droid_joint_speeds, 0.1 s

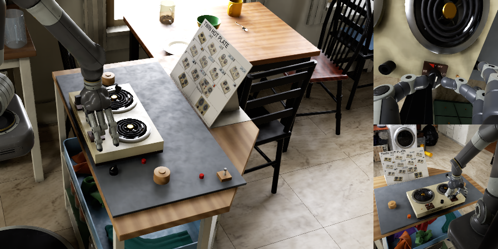R joints 29 3 24 142 -20 42 76, 378 -50 964, 0 -8 -100, 10 -99 8, 22, tips 0 -25 158, 30 96 176, 0 20 160, -30 96 176. Torso joints 764. Base. Camera -41 -1405 2050, 40 70 -59, 89 -45 8

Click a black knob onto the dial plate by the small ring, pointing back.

[-0.01, 0.09, -0.02, 0.03, -0.05, -0.13, 0.11, 0.95, 0.000, 0.000, 0.000, 0.000, 0.000, 0.000, 0.000, 0.000, 0.000, 0.000, 0.000, 0.000, 0.000, 0.000, 0.000, 0.00]
